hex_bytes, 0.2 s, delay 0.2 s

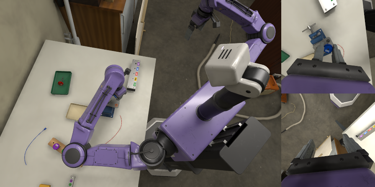R 331 680 637, 0 100 0, -75 0 -66, 94. L -63 821 323, -1 100 0, 68 0 -74, 29. Base. Camera 949, 7 92 38, 100 -7 0

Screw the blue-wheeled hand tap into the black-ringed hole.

8008008008008008000007FF80080080580B7CE93B800800800
